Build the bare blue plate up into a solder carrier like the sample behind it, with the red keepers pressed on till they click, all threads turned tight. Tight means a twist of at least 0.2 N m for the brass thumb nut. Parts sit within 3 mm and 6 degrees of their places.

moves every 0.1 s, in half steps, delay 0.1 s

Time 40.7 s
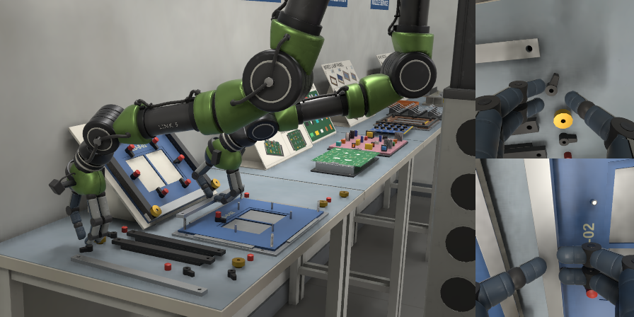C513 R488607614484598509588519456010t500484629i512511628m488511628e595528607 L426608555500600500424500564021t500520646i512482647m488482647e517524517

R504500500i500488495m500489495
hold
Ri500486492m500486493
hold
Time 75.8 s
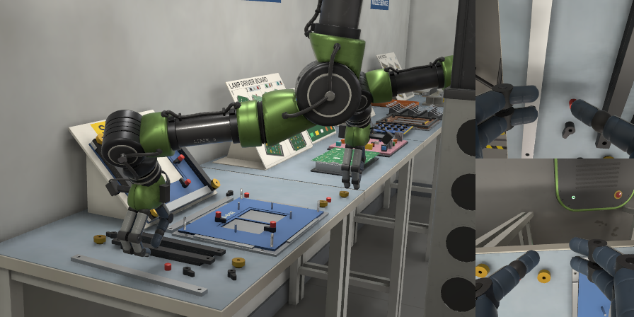C513 R572595626500600500459500409032t500475645i512524646m488524646e647511602 L459607527499600499545501589030t500524629i512477630m488477630e535528509

Lt500500501i500501500
hold
Lt500500501
hold
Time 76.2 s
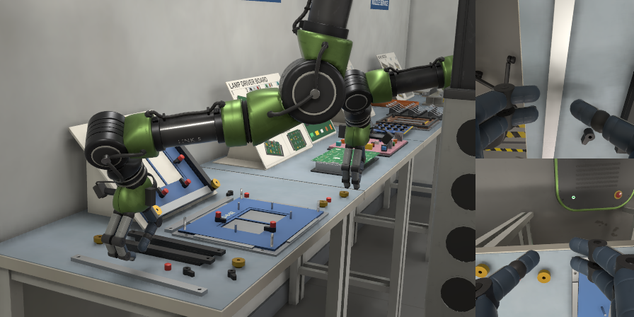C513 R572595626500600500459500409032t500475645i512524646m488524646e647511602 L455607524499600499549502587029t500524630i512478631m488477630e530528508

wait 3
L502500499
hold
hold
L502508499
L502520499
L502530499
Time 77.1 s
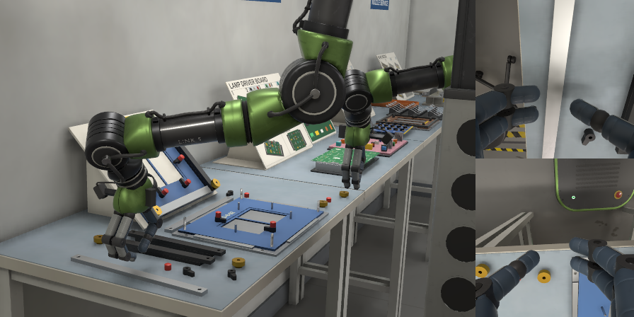C513 R572595626500600500459500409032t500475645i512524646m488524646e647511602 L455608524499600498549502587029t500523630i512478631m488477630e530528508

L502538499500502500500
L502538499
L502534499
L502526499
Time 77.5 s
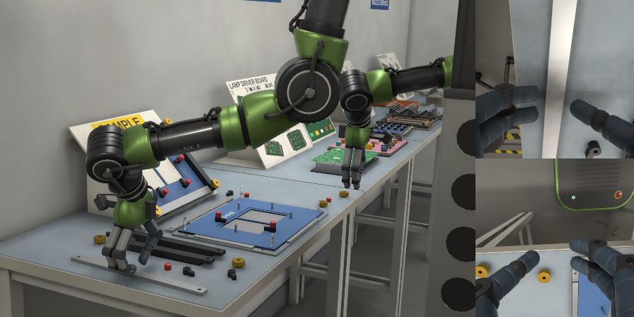C513 R572595626500600500459500409032t500475645i512524646m488524646e647511602 L455614524499600498549502587029t500523630i512478631m488477630e528527508

L502520499
L500512500
hold
hold
